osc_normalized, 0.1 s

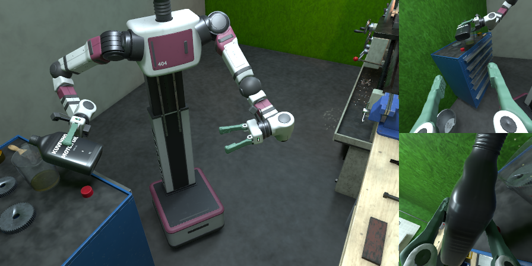R 321 -470 1126, 91 -41 -4, -19 -33 -93, 55. L 488 43 1095, -26 -95 -17, -97 26 0, 88. Camera 1186 -319 1789, -72 27 -64, 40 92 -5

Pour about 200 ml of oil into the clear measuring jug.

[-0.001, -0.005, -0.010, -0.096, 0.049, 0.000, 0.10, 0.000, 0.000, 0.000, 0.000, 0.000, 0.000, -0.76]
